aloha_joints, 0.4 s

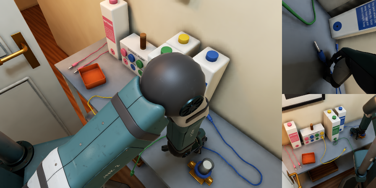R joints -15 48 125 -39 -44, 549 115 2, 37 -33 -87, 67 75 0, 0, tips 18 36 106, 20 52 107, 6 44 64. Torso joints 705. Base. Camera 234 -94 760, 16 58 -80, 96 -27 -1
[-0.257, 0.839, 2.180, -0.685, -0.765, 0.00, 0.018, 0.036, 0.106, 0.020, 0.052, 0.107, 0.006, 0.044, 0.064, 0.705, 0.000, 0.000, 0.000]

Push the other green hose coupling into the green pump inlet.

[-0.256, 0.840, 2.180, -0.686, -0.764, 0.24, 0.017, 0.021, 0.107, 0.017, 0.074, 0.107, 0.006, 0.043, 0.075, 0.705, 0.000, 0.000, 0.000]
